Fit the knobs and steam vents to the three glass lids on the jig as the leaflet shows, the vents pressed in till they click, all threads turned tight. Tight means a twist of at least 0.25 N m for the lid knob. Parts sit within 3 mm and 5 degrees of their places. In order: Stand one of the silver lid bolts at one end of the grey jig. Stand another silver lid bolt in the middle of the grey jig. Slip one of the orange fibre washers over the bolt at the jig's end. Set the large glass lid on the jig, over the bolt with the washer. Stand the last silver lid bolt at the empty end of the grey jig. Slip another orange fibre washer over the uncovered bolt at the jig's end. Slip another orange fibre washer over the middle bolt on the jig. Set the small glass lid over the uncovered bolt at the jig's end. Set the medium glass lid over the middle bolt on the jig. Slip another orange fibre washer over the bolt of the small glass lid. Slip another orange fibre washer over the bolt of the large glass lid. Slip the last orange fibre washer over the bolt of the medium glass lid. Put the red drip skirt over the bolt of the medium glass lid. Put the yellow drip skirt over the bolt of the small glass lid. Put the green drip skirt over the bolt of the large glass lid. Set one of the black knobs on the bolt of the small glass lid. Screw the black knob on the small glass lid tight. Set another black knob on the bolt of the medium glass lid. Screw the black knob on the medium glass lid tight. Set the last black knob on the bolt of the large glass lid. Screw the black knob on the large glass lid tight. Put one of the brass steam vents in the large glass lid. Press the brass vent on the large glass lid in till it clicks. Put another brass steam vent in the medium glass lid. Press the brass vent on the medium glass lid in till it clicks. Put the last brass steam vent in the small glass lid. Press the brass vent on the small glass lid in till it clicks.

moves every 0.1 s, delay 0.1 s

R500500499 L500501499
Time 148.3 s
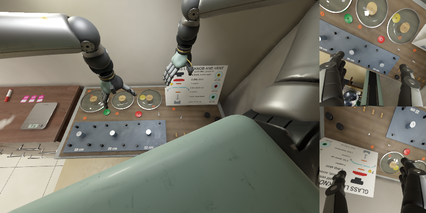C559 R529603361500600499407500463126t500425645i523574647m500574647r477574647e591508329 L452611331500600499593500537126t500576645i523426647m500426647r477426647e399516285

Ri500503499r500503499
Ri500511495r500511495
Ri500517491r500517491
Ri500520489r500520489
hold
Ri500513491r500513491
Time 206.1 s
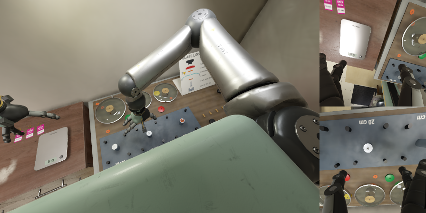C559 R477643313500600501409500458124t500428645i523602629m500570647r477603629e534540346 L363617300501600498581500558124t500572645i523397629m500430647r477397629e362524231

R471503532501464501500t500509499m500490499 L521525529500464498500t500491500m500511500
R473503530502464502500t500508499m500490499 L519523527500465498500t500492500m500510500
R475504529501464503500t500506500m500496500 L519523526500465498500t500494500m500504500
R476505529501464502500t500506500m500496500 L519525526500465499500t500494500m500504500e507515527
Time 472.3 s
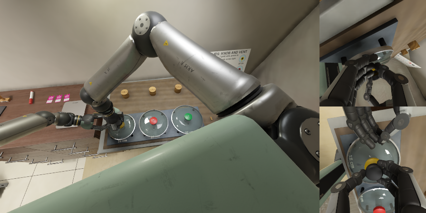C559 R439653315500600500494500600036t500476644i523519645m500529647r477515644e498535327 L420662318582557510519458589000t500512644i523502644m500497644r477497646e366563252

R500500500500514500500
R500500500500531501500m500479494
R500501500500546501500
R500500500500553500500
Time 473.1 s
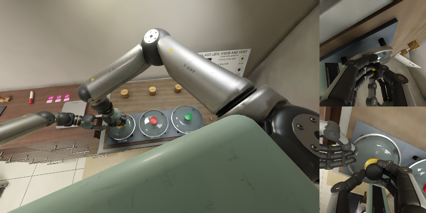C559 R438653315500600500589500546035t500476644i523519646m500529647r477515645e501546331 L420662318582557510518458589000t500512644i523502644m500497644r477497646e366563252

R500501502500555500500
R501500502500554501500e504510503
R501500502500555501500e504505502
R501501502500555501500e499498500
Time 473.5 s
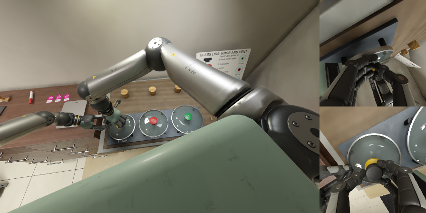C559 R438653316500600500594500466035t500476644i523519646m500529647r477515645e503552332 L420661318582557510519458589000t500512644i523503644m500497644r477497646e366563252

R502501502500554500500e501498500
R502500502500555500500e500500500
R502500502500555501500e500497501 L502505497m500496502
R503501501500554501500e502500502
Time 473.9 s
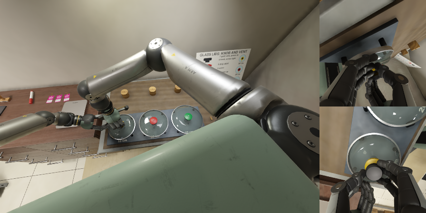C559 R438654316501600500538499408035t500476644i523519646m500529647r477515645e503554332 L420662318582557510518458589000t500512644i523502644m500497645r477497646e366564252

R503500501501555501500e502500502
R503500501500555500500e501498501 L502504498
R503501500500554500500e499498500
R503501500500555500500e500496500
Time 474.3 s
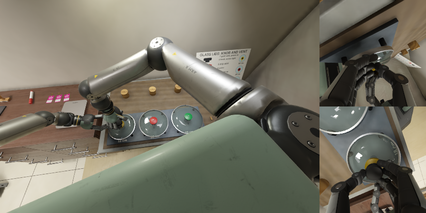C559 R439653316500600499459500409035t500476644i523519646m500529647r477515645e504553333 L420662317582557510518458589000t500512644i523502644m500497645r477497646e366563251

R503500500501554500500e501499500
R503500499501555500500e501499500 L503505498
R503501499500555500500e499498500
R502501499500554500500e499499499 L503504498
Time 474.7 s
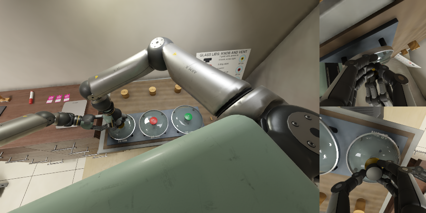C559 R440653316500600500405500468035t500476644i523519646m500529647r477515645e504552333 L420661317582557510518458589000t500512644i523503643m500497644r477497646e366563252

R502500499500555500500
R502501499500555500500t500519493i500491497e502512501
R501501499500549500500
R501500499501529500500
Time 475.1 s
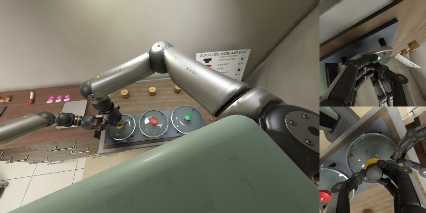C559 R440653315500600500412500547035t500476644i523518645m500529647r477515645e505555334 L420662317582557510518458589000t500512644i523503644m500497644r477497646e366563252

hold
R501501500500502500500
R501501500500500500500
Rt500514496i500494498m500485496r500498499
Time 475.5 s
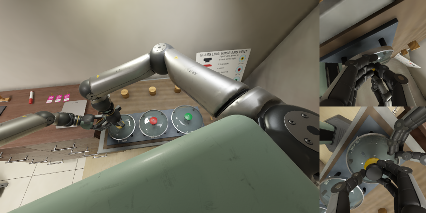C559 R439653315500600500421500562035t500476644i523518645m500529647r477515645e506557334 L420661317582557510518458589000t500512644i523503644m500497644r477497646e366563251

Rt500504499i500498500m500496499r500499500
R502500500500499500500t500499500i500501500m500501500r500501500
L503505498
R501501500500498500500i500501500m500501500r500502500
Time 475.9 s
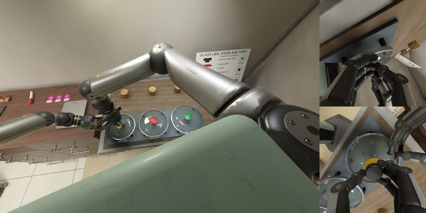C559 R440653315500600500421500561039t500474645i523519646m500531647r477515645e506557334 L420661317582557510518458589000t500512644i523503644m500497644r477497646e366563251

R501501500500496500500t500499500i500501500m500501500 L503504498
R501501500500489500500t500497500i500504500m500503500r500504500
R501501501500471500500t500492500i500511501m500506500r500512501e497487499
R501500501500454500500t500491500i500513500m500504499r500514501e494474497
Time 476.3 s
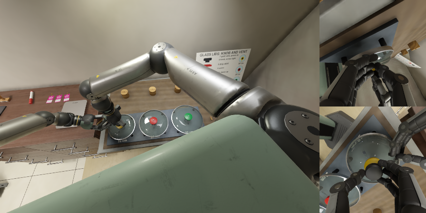C559 R440653315500600500413500549042t500472645i523522646m500532647r477518645e506557333 L420661317582557510518459589000t500512644i523503644m500497644r477497646e366563251

R501500501501447500500t500495500i500509500m500502499
R501500501500445500500i500504500m500499499r500507501 Lm500497502
R501501500500445500500m500498500
R500500501500445500500m500497500
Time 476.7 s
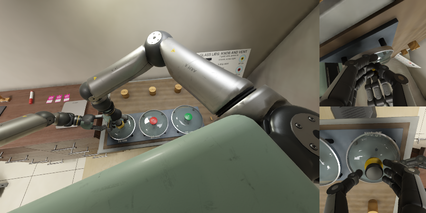C559 R439653316500600500404500473051t500467645i523532646m500535646r477530646e503548332 L420662317582557510518458589000t500512644i523503644m500497644r477497646e366563251

R500500500500445500500m500497500
R500501500500446500500
R500501500500446500500
R499500500500446500500e496493496
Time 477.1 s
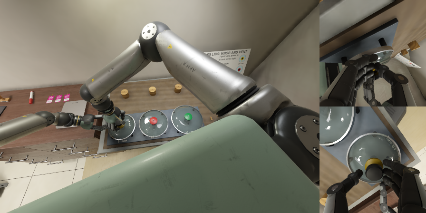C559 R439653316500600500455500411048t500467645i523532646m500532646r477531646e501542330 L420662317582557510518458589000t500512644i523503644m500497644r477497646e366563251

R499500499500445500500e499499499
R500501500501445500500e500500500
R500500500501445500500e499499499
R500500499500445500500e500500500
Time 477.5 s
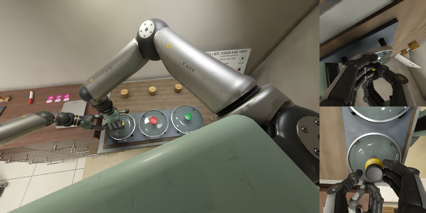C559 R438653316500600500535500406048t500467645i523532646m500532646r477531646e499539329 L420661317582557510518458589000t500512644i523503644m500497644r477497646e366563251

R500501499500446500500e501503502
R501501498500446500500e500503501
R501501498500445500500e499499499
R501501497501445500500e499500499 L503505498
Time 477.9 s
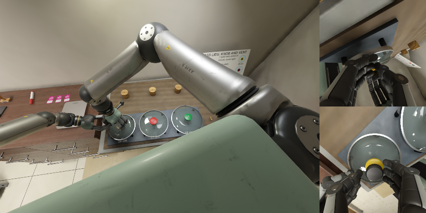C559 R438654316500600500592500462048t500467645i523532646m500532646r477531646e499541329 L420662317582557510519459589000t500512644i523502644m500497644r477497646e366563252

R501500498501445500500e499499499
R502500499500446500500e500498500
R502501499500445500500e501501501 L503504498
R502501499500445500500e500499500
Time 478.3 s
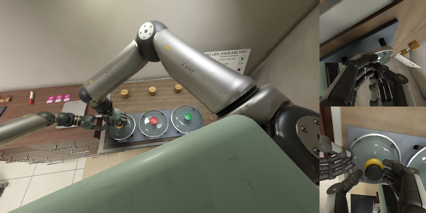C559 R438653315500600500591500542048t500467645i523532646m500532646r477531646e499541329 L420662317582557510519458589000t500512644i523503644m500497644r477497646e366563252

R503501498500446500500e500496499
R503500499500445500500t500502500i500499500m500498500r500498500e501498500
R503500499500445500500t500505500i500495500m500495500r500495500
R502500500500451500500t500508500i500492500m500491500r500491500
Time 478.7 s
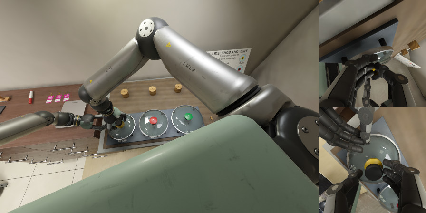C559 R439652315500600500530500595047t500467645i523532646m500531646r477531646e499539329 L420661317582557510518458589000t500512644i523503643m500497644r477497646e366562251

R502501500500471500500t500511500i500489500m500489500r500494500
R501501499500490500500t500504500i500496500m500502500r500495500
Rt500499500i500496500r500495500
Rt500504499i500499500m500495499r500498500
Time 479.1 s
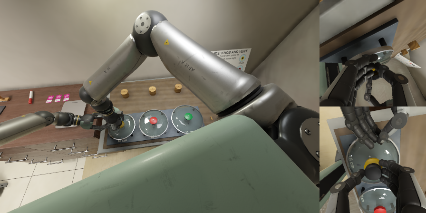C559 R439652315500600500495500600039t500473645i523523646m500530647r477523646e498535327 L420661317582557510518458589000t500512644i523503644m500497644r477497646e366562251

R501501500t500513496i500495498m500488497r500495498 Lm500496502
R501501500500501500500t500522492i500491497m500484497r500492497
R501500500500503500500t500523491i500490497m500484496r500491497
R501500500500507500500m500482496r500493498
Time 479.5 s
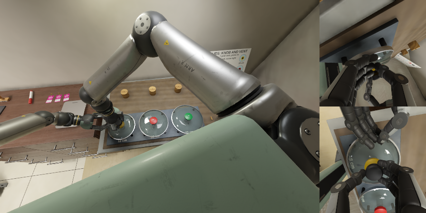C559 R439653315501600500496500600036t500476644i523519645m500530647r477518645e498535327 L420661317582557510518458589000t500512644i523503644m500497644r477497646e366562251

R501500500500514501500t500521492m500481495
R501500500500528501500t500515495i500496499m500484496r500498499
R500500501500542500500t500514496i500497500r500498500
R500500501500547500500
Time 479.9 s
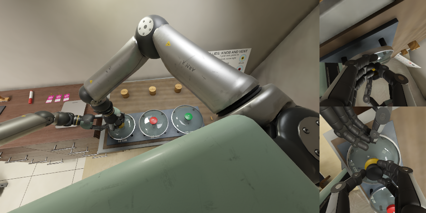C559 R439652315500600500528500596036t500476644i523519645m500530647r477517645e499538328 L420661317582557510518458589000t500512644i523503644m500497644r477497646e366562251

R500501501500548500500
R500501501500549500500t500515495m500485497
R500501501500549500500i500497499
R501501502500548501500
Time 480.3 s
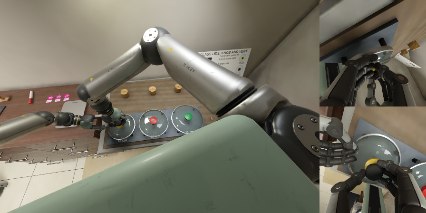C559 R438652315500600500585499553036t500476644i523518645m500530647r477517645e501545331 L420661317582557510518458589000t500512644i523503644m500497644r477497646e366562251

R501501502500548501500t500517494i500496498m500484496r500497499
R501501502500549500500t500520492i500495498m500482495r500496498 Lt500498499
R501501502500550500500t500522491i500494498m500481495r500494498e501506500
R502501502500549501500
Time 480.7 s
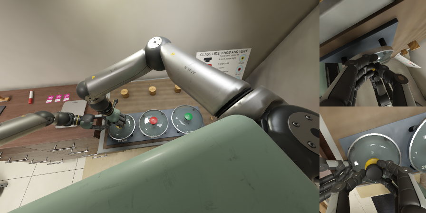C559 R438653315501600500598499483036t500476644i523518645m500529647r477517645e503552332 L420661317582557510518458589000t500512644i523503643m500497644r477497646e366563251

R502501502500548501500i500493498e501498501
R502500502500549501500
R502500501500544500500e500497500
R502500501500527500500
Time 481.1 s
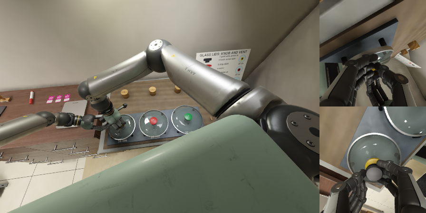C559 R438654316500600500562500422036t500476644i523518645m500529647r477517645e503554332 L420662317582557510518458589000t500512644i523503644m500497644r477497646e366563252

hold
hold
R502500501500503501500
R502501501500518501500e501500501
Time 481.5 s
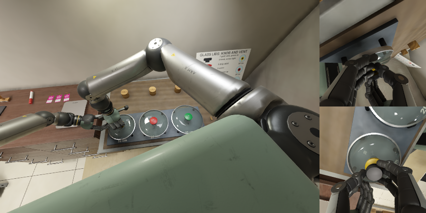C559 R438653316501600500549499413036t500476644i523518645m500530647r477517645e503553332 L420661317582557510518458589000t500512644i523503644m500497644r477497646e366563251

R503501501501534501500e501497501
R503500501501542500500
R503500501500544500500e501499501
R503501501500544501500e500496501 L502505498
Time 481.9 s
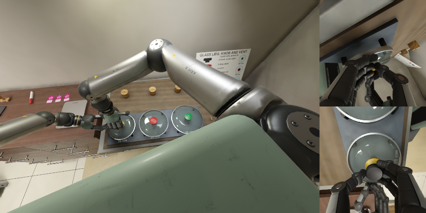C559 R439653316501600500502500400036t500476644i523518645m500530647r477517645e504553333 L420662317582557510518458589000t500512644i523503643m500497644r477497646e366563252

R503500500501544501500e501496501
R503501500500544500500e500500500 L503504498
R502500500500541500500t500521492m500479494r500493497
R502501500500526500500e499500500
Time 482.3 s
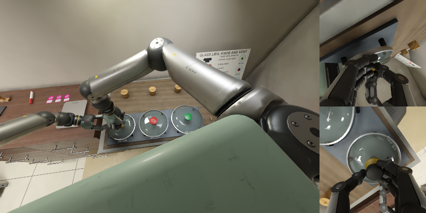C559 R439654316500600500441500419036t500477644i523518645m500530647r477517645e504553333 L420662318582557510519458589000t500512644i523503644m500497644r477497646e366564252

L502505497
R501500500501502500500
hold
hold
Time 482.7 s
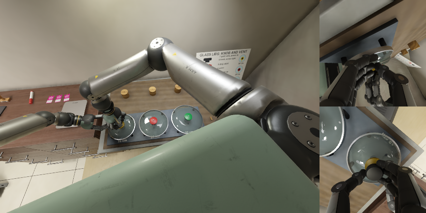C559 R439653316500600500429500429035t500477644i523518645m500530647r477517645e504553333 L420662318582557510519458589000t500512644i523503643m500497644r477497646e366563252

hold
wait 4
R501500500500497500500
R501500500500494500500
L502502498
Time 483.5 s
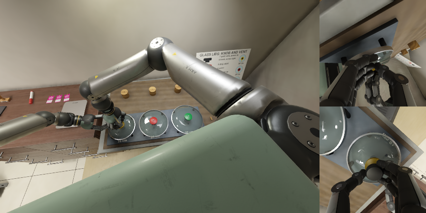C559 R439653316500600500432500426035t500477644i523518645m500530647r477517645e504552333 L420662317582557510519458589000t500512644i523503643m500497644r477497646e366563252

R501500500501499500500 L502500498
R501500500501497500500t500518494i500495499m500480495r500495499 L502498498
R501500500500494500500t500519493i500494498 L502495498
R501501500500492500500t500520492m500479494r500494498 L499492499t500490495i500501499m500503499r500505498
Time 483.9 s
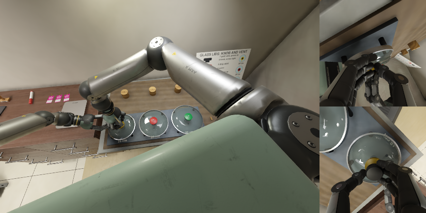C559 R439653316500600500436500423036t500477644i523518645m500530647r477517645e504552333 L420661317582557509519459589000t500511644i523500645m500494646r477497646e366562251

R501501500501492500500t500518494i500495499m500480495r500495499 L496490500t500481490i500507496m500510495r500510495
R501501500501492500500t500514496i500497500m500483496r500498500 L493490500t500478487i500511494m500513494r500512494
R501501500500492500500 L491491500t500486492i500506497m500510495r500506497
Rt500515495i500496499m500482495r500497499 L490490501t500495497i500499501m500507497r500498501
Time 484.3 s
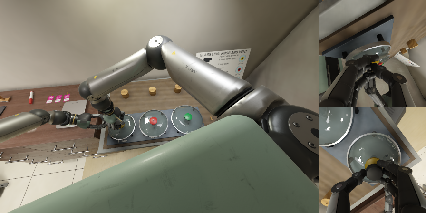C559 R439653316500600500446500416036t500476644i523518645m500530647r477517645e504551332 L417656317582557509519459589000t500503640i523506641m500492646r477507641e365560250

Rt500512496i500497499m500486497 L491491501t500503501i500493504m500504499r500493504
Rt500504499i500499500m500495499r500499500 L493492501t500507503i500491505m500502500r500491505
Rt500499500i500501500m500501500r500501500 L495494501r500493503
L498498500m500501500
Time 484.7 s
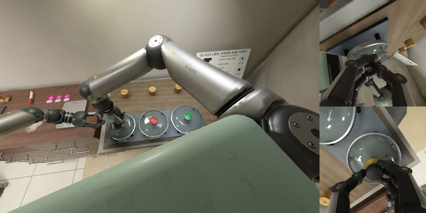C559 R439653316500600500448500415037t500476645i523518646m500531647r477517645e504551332 L413652318582557509519459589000t500507642i523501645m500492647r477501645e364557249

Rt500499500i500501500m500501500r500501500 Lt500494497i500502499m500506498r500502499
Rt500499500i500502500r500502500 Lt500483491i500508496m500511495r500508496
Rt500497500i500504500m500503500r500504500 Lt500479488i500511494m500513493r500511494
Rt500492500i500511501m500506500r500511501 Lt500484491i500507496m500511494r500508496
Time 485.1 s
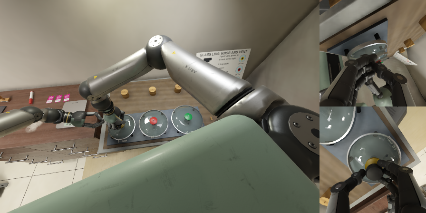C559 R439653316501600500448500415041t500474645i523520645m500532647r477519645e504551332 L413652318582557509519459589000t500505641i523503644m500493647r477503644e364557249

Rt500489500i500517501m500510500r500518501 Lt500493496i500500499m500509496r500501500
Rt500491500i500516501m500507500 Lt500501500i500494503m500507498r500494503
Ri500508500m500502499r500509500 L501500499t500507503i500491505m500503500r500491505
Ri500502500r500502500 Lt500508503i500492504m500502500r500492504
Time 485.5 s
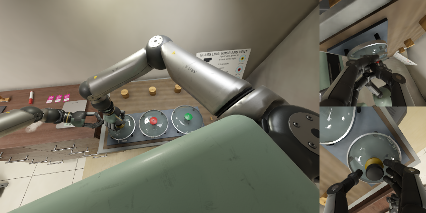C559 R439654316501600500448500415057t500465645i523535647m500540647r477534647e504551332 L413652318582557509519459589000t500503640i523504643m500491647r477505643e364557249

Ri500499500m500497499
R501499499m500497500 L501500500500500502500t500499499i500500499m500504498r500499500
R501495499m500497500 L498496502498499508500t500488494i500506497m500510496r500506497
R501490499m500497500 L495492505497497515500t500479487i500511494m500514493r500511494
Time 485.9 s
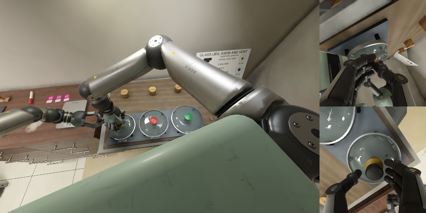C559 R439653316501600500448500415056t500464645i523535646m500538646r477535646e504551332 L413652318580559509520460590000t500509642i523499645m500493647r477499646e364556249

R502484499 L493489507495495522500t500483490i500508496m500512494r500508495e497480499
R503481498 L491488508493494527500t500491495i500502499m500509496r500502499e501477504
R505482491e502482501 L491488508493495530500t500500501i500495503m500506498r500495503e506471515
R507486485e501479499 L492489509493495531500t500506503i500491505m500503500r500491505e511469525
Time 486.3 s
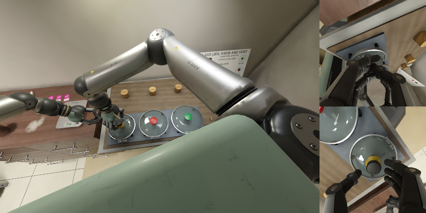C559 R439646315500600500448500415054t500464645i523535646m500535646r477535646e505547333 L408648321555583509524475594000t500502639i523507641m500492647r477507641e364548249

R506492489e500485499 L491490509493494531500t500507503i500492504m500502500r500492504
Re500496500 L490491509493494529500t500506502
R502501499 L490493509494495525500
R501501500 L491495509495496519500t500493496i500503498m500506497r500503498
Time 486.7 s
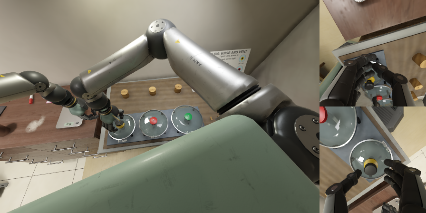C559 R441643312500600500448500415054t500464645i523535646m500535646r477535646e504542333 L402644325513599503523494597000t500509642i523499645m500493647r477499646e370536260

L496498504497498510500t500483491i500508496m500511495r500508496
L500499501t500479487i500511494m500513493r500511494
L501500499500500501500t500487493i500505497m500510495r500505497
Lt500496498i500499501m500508497r500499501
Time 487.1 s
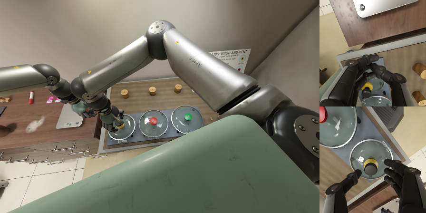C559 R441643312501600500448500415054t500464645i523535646m500535646r477535646e504542333 L400643327500600500521500598000t500502639i523506641m500492647r477506642e376533268

Lt500504502i500493504m500505499r500493504
Lt500508504i500491505m500502500r500491505
Lr500493503 B494496500
B484488500
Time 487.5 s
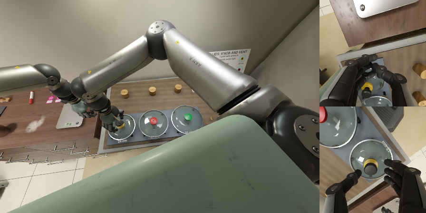C559 R441643312501600500448500415054t500464645i523535646m500535646r477535646e504542333 L400643327499600500521500598000t500507642i523500645m500492648r477500645e376533268

Lt500499499i500501500m500504499r500500499 B473479499
Lt500488494i500506497m500509496r500506497 B464472499
Lt500479487i500511494m500514493r500511494 B457467499
R502500499500499501500 Lt500482490i500509495m500512494r500509496 B453464499
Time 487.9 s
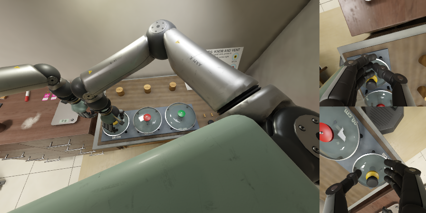C559 R442643311501600500448500415054t500464645i523535646m500535646r477535646e503542334 L400643327500600500521500598000t500506641i523501644m500494647r477501644e374532270

Lt500491495i500502499m500509496r500502499 B452463499
Lt500500499i500495503m500506498r500495503 B453464499
Lt500507503i500491505m500503499r500491505 B457468499
Lt500508503i500492504m500502500r500492504 B464473499
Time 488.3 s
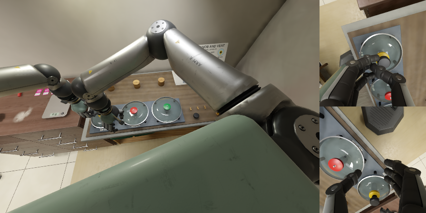C559 R441643312500600500449500414054t500464645i523535646m500535646r477535646e502542335 L399643327499600500521500598000t500503640i523505643m500492648r477504643e373533270

B472479499
Lt500503501 B482486499
Lt500492497i500503498m500506497r500503498
Lt500482491i500508495m500512494r500509495
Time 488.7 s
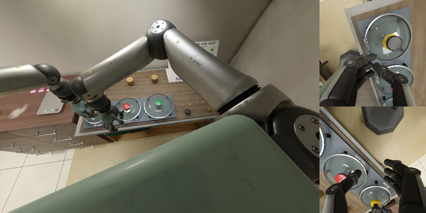C558 R440643312500600500449500414054t500464645i523535646m500535646r477535646e503542334 L399643328499600500521500598000t500509642i523498646m500493648r477498646e374533270

Lt500478488i500511494m500514493r500511494
Lt500487493i500505498m500511495r500506498
Lt500496498i500498502m500508497r500498502
Lt500504501i500493504m500505498r500493504
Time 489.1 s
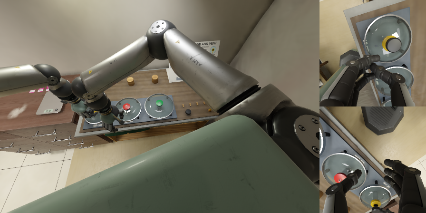C559 R441643311500600500449500414054t500464645i523535646m500535646r477535646e505542333 L400644327500600499521501598000t500502640i523507641m500492648r477507641e377533268

Lt500508503i500491504m500503499r500491504
hold
hold
R501501500 Lt500499499i500501500m500504499r500501500
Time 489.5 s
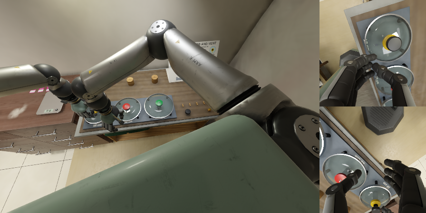C559 R441643312500600500449500414054t500464645i523535646m500535646r477535646e505542333 L400643327500600500521500598000t500508642i523499645m500493647r477499645e376533268

R504500500500499500500 Lt500488494i500506497m500508496r500506497
R515501503500496500500 Lt500480488i500511495m500513494r500511495
R528501507500491500500 Lt500483490i500509495m500511494r500508495
R541502511500486500500 Lt500492495i500502499m500509496r500502499
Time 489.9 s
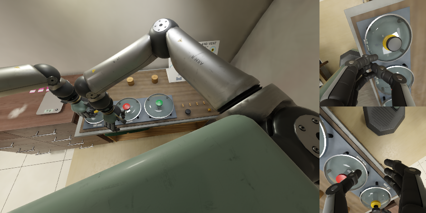C559 R445643313500600500452500412054t500464645i523535646m500535646r477535646e507542334 L400643327500600500521500598000t500503639i523505642m500493647r477505643e376533269

R550503514500484500500 Lt500501500i500495503m500506498r500495503
R554503514500483500500e545491520 Lt500507503i500491505m500503500r500491505
R554502514500482500500e545489516 Lt500508503i500492504m500502500r500492504
R551503513500482500500e545489513
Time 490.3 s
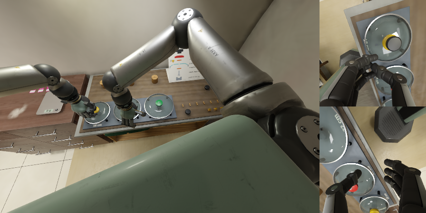C559 R466644318500600500475500403054t500464645i523535646m500535646r477535646e523539342 L400643327500600500521500598000t500506640i523501645m500492648r477501645e376533268

R549503513500482500500 Lt500500499i500499500m500503499r500499500
R548503513500481500500 Lt500488495i500506497m500509496r500506497
R546504513500481500500 Lt500479489i500511494m500514493r500511494
R546504512500482499500
